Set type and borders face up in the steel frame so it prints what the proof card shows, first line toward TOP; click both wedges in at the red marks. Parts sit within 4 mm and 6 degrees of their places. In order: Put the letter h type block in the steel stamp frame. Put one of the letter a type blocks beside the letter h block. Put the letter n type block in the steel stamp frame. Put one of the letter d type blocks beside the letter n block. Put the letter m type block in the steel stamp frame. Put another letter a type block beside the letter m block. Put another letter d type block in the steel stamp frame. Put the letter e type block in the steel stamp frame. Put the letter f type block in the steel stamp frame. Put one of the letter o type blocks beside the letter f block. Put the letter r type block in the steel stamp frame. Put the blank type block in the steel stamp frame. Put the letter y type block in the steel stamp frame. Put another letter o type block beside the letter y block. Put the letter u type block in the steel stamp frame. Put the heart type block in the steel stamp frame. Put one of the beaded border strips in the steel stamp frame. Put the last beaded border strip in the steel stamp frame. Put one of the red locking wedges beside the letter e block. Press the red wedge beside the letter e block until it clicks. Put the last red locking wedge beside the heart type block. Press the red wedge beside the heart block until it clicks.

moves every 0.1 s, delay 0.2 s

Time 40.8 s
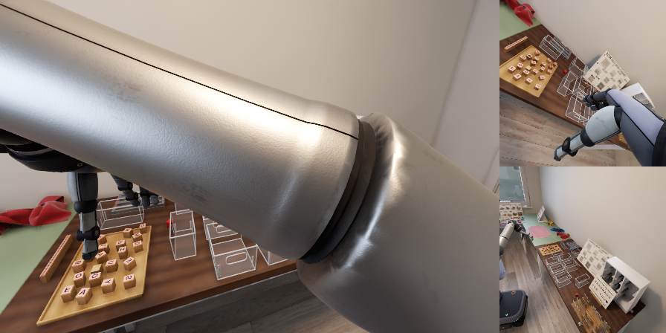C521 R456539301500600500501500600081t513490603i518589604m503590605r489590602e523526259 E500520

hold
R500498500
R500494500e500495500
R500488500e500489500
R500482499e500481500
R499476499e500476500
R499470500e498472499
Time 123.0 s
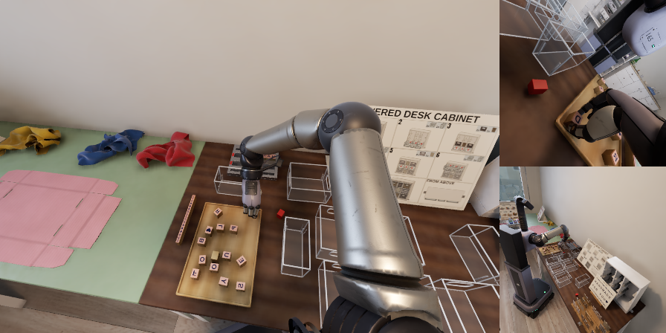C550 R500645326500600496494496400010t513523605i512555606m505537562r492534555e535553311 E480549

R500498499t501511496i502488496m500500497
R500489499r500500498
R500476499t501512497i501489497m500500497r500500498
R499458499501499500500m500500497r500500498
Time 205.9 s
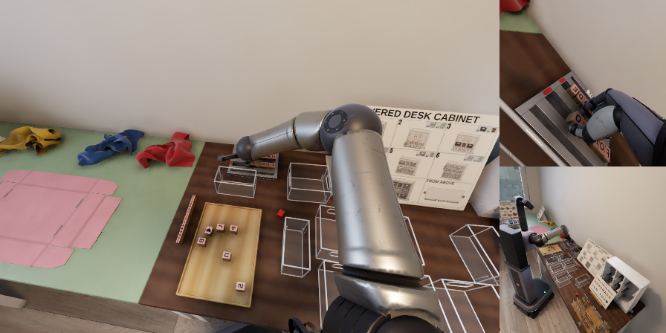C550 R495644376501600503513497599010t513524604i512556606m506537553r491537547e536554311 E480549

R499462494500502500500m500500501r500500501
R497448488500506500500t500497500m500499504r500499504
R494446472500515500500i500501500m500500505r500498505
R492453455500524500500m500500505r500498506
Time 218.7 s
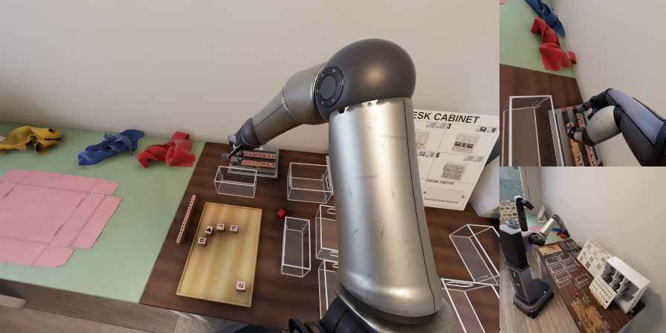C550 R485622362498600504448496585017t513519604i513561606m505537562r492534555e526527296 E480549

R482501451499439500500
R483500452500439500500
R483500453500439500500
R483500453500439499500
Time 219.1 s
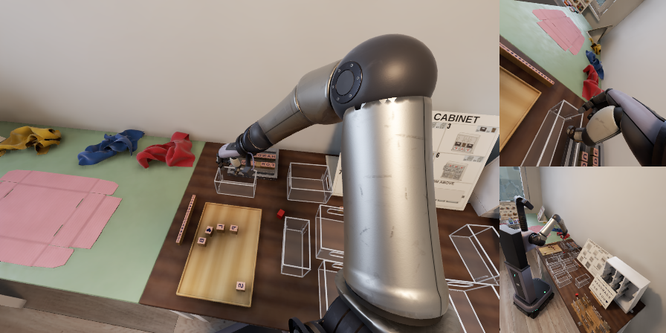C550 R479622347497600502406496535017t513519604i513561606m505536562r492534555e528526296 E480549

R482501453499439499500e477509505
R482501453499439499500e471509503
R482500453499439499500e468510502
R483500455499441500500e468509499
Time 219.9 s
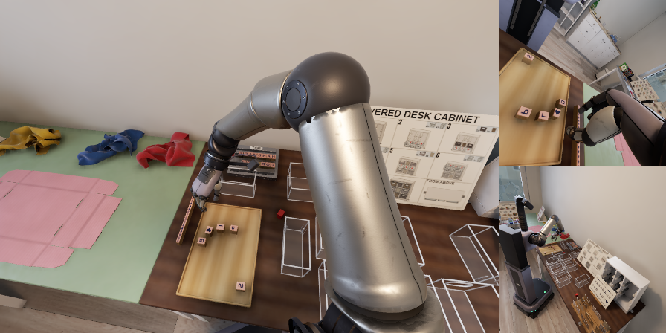C550 R469622318498600498444497418017t513519604i513561606m505536562r492534555e515531297 E480549

R496538491
R498538496
R500532499
R500520499
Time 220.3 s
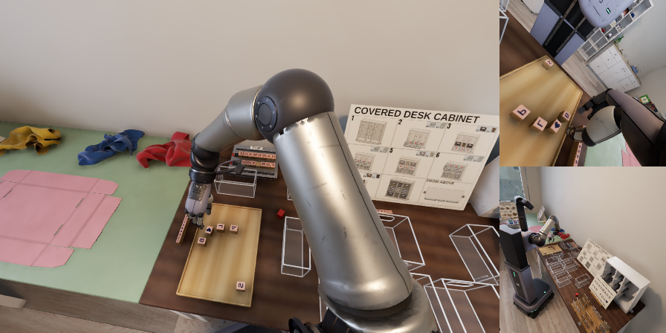C550 R466630311499600497472497404017t513519604i513561606m505536562r492534555e508536299 E480549

hold
hold
hold
hold
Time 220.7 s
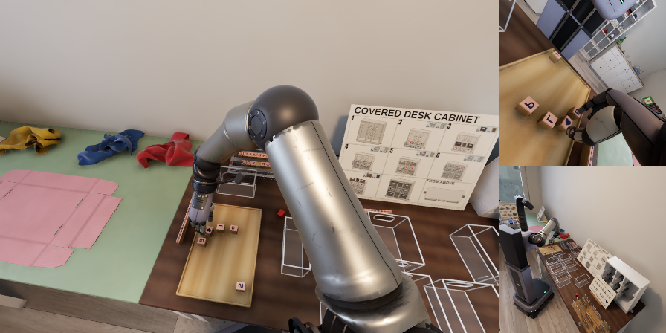C550 R466638310499600497473496404017t513519604i513561606m505536562r492534555e507541301 E480549

hold
R498502500
R497504501
R497508502e493507501
R497510503
R498512502
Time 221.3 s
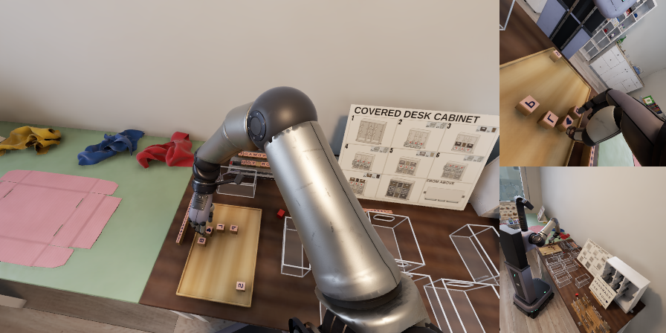C550 R466639311499600497473497404017t513519604i513561606m505536562r492534555e506542302 E480549

R498513500
R499512500
R500509499
R500505499
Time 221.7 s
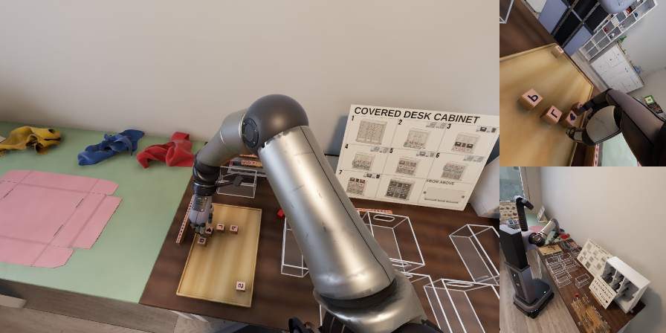C550 R465643311499600497473496404017t513519604i513561606m505536562r492534555e504545302 E480549

R500502499
hold
hold
hold
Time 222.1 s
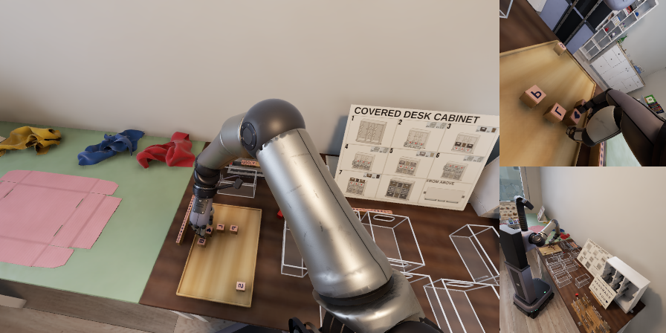C550 R465645311499600497473497404017t513519604i513561606m505536562r492534555e504547303 E480549

hold
hold
hold
hold
Rt500503501i500494500
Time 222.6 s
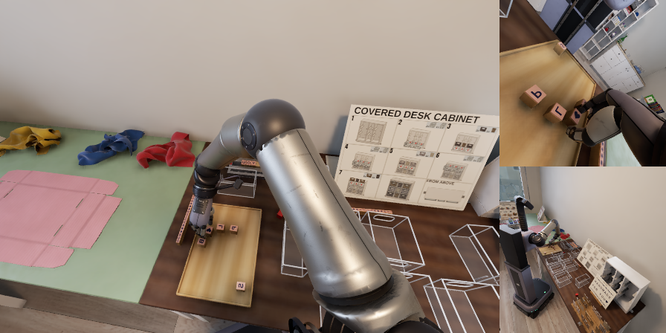C550 R465645311499600497473497404017t513519604i513561606m505536562r492534555e504547303 E480549

hold
Rt500504501i500494500
Rt499505500i500493500
Rt499505500i500494500
Rt500503499i500496499
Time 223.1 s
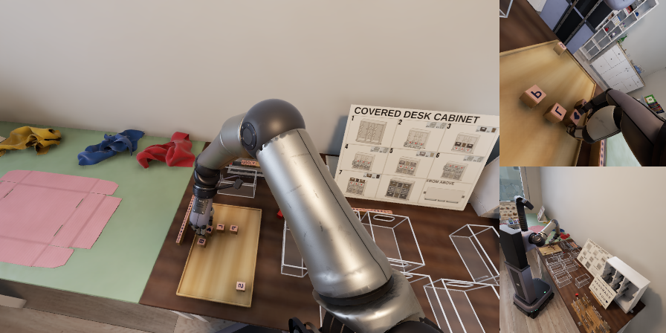C550 R465645311499600497473497404011t513522605i513555606m505537562r492534555e504547303 E480549

R500500500t501507498i501493497m500500499r500500499
Rt501511497i502489496m500500497r500500497
Rt501513496i502488496e506503504
Rm500500497e516507510
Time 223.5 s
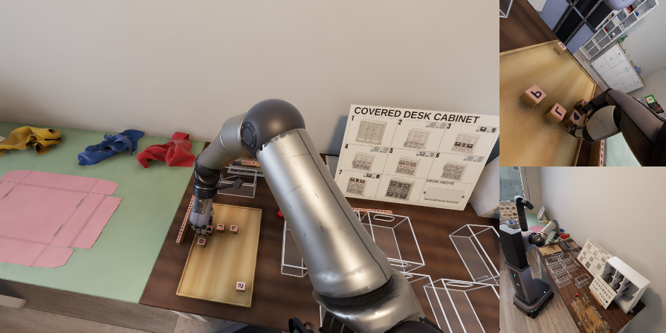C550 R465645312499600497473497404010t513522605i513553605m505537562r492534555e504547303 E480549

R500499499m500500497r500500498e528511515
Rr500500498e534516518
Rm500500497r500500498e536520518
Re535524517
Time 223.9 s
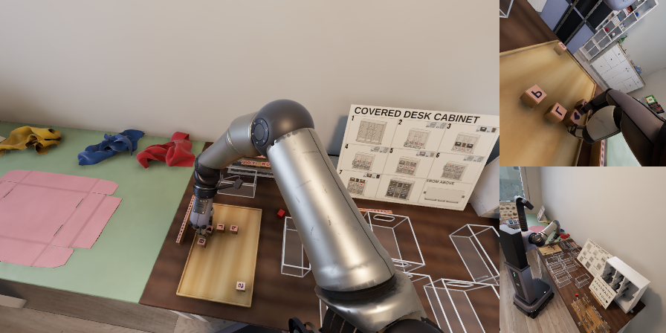C550 R465645311499600497473496404009t513523604i513553605m506537558r492534552e508549305 E480549

Rm500500497r500500498e534527515
Re532530513
Re531531510
Rt502512497m500501498r500501498e529534508
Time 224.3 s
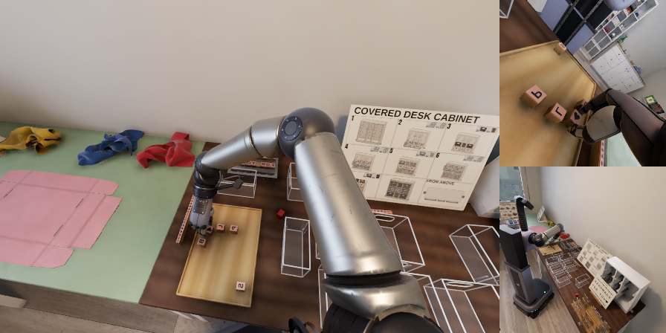C550 R465645311499600496473496404009t513523604i513553605m506537555r492534550e519555311 E480549

Re526536506
Re524539504
R500498500
R500490500t501512497r500501499
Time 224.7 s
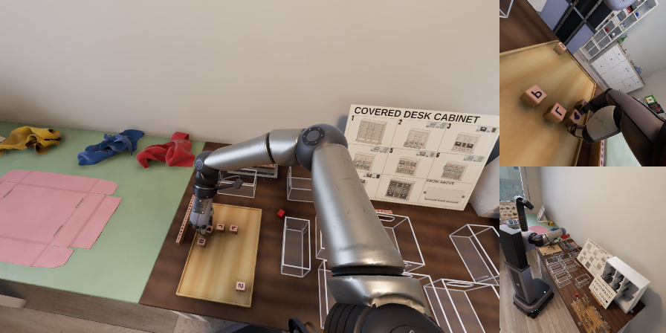C550 R465645311499600497473496404009t513523604i513553605m506538553r492535548e528566314 E480549

R500478499e513507500
R499461499e514496499
R500448499500501499500e513488499
R501444502500504499500e512478498
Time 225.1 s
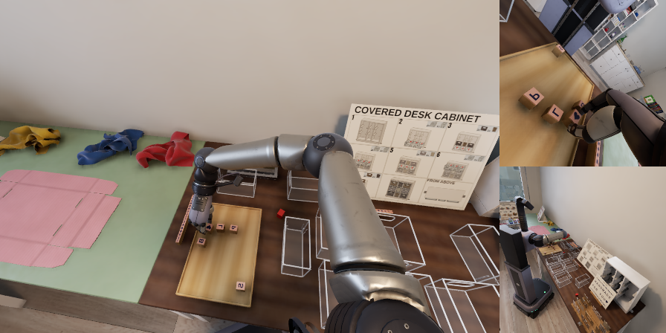C550 R465641311499600497473496404009t513523604i513553605m506538553r492536547e533571314 E480549

R502449505500508499500
R505465514500520500500
R507480523500532500500
R510491534500545500500
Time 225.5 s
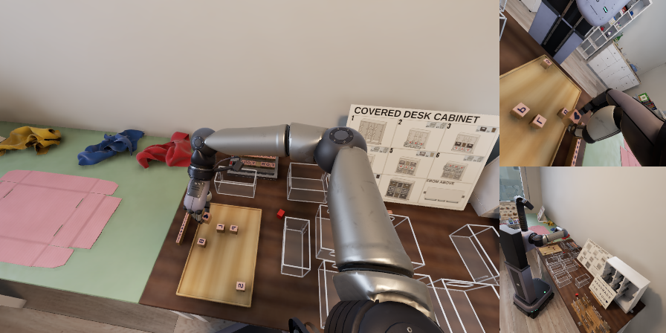C550 R465625313499600497468497405009t513523604i513553605m506538553r492536547e537567314 E480549

R513497540500553500500
R514499544500558501500
R514499545500560501500e539494487
R514499546500561501500
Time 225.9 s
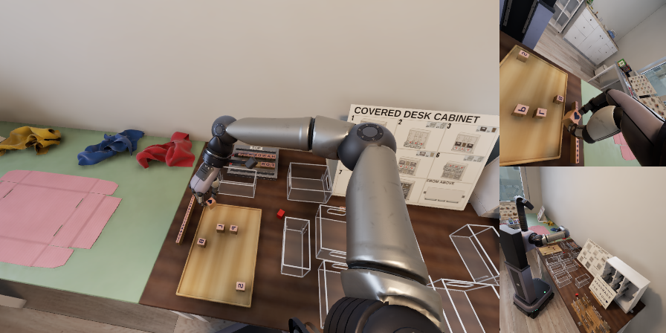C550 R469622323498600498428497431009t513523604i513553605m506538553r492536547e547564311 E480549

R514498546500561500500
R514498546501562500500
R513498545501561500500
R513499544501561501500e486453490
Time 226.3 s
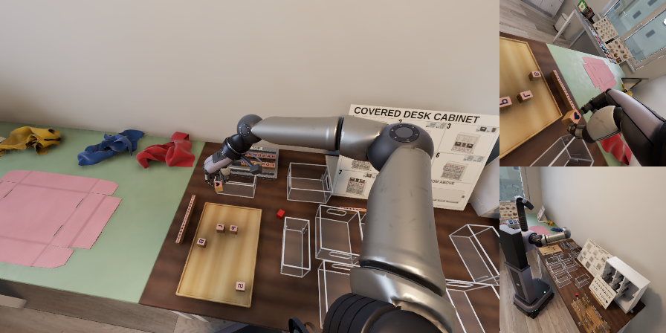C550 R473622338497600499401497490009t513523604i513553605m506538553r492536547e558561307 E480549

R512500543500559501500e461439489
R512500542501557501500e432429484
R513498541501554500500e403429477
R515497542501555499500e384445471
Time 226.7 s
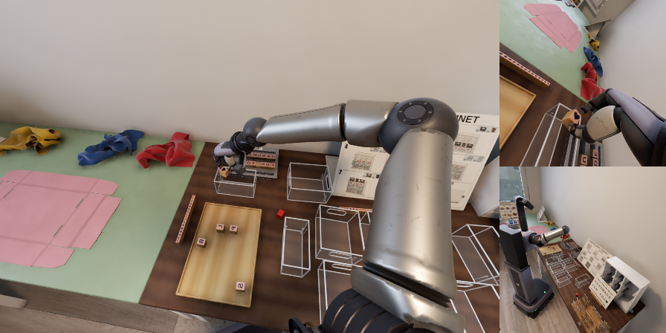C550 R477623352497600501416497554009t513523604i513553605m506538553r492536547e555548304 E480549

R516496545502557499500e387471473
R515502546502558499500e405499483
R512513544503555499500e427522496
R508528536502546499500
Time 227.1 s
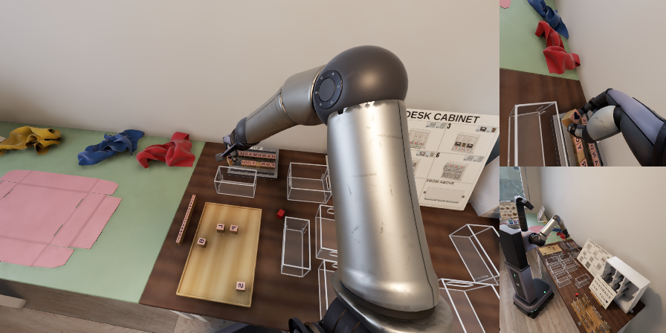C550 R482623365499600501461498592009t513523604i513553605m506538553r492536547e525529298 E480549

R505541525502533499500
R502544515501521499500
R501538506
R500525501
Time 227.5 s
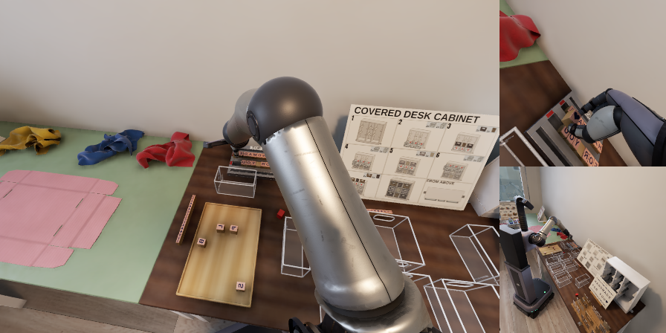C550 R486632377500600503508497600009t513523604i513553605m506538553r492536547e506537299 E480549

R499513499
hold
R499501499
hold
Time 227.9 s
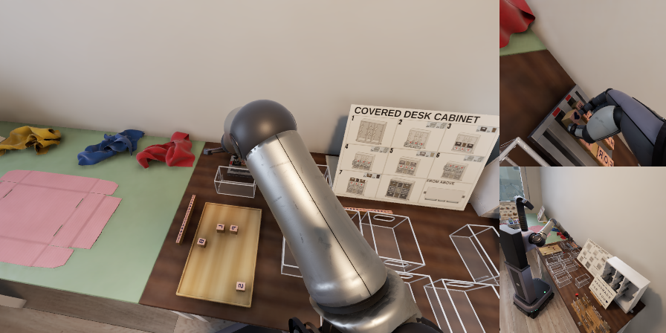C550 R486640378501600503515497599009t513523604i513553605m506538553r492536547e500546301 E480549

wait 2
R501501498501498500500
R503503498501496500500
R504504498
R505505498
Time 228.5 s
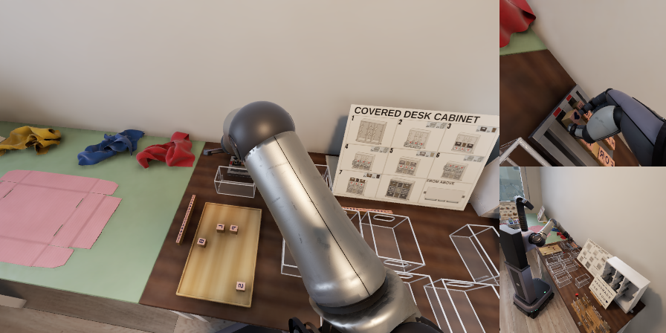C550 R486640378501600503514497599009t513523604i513553605m506538553r492536547e500546300 E480549

R505505499
R504505499
R503505499
R502506499
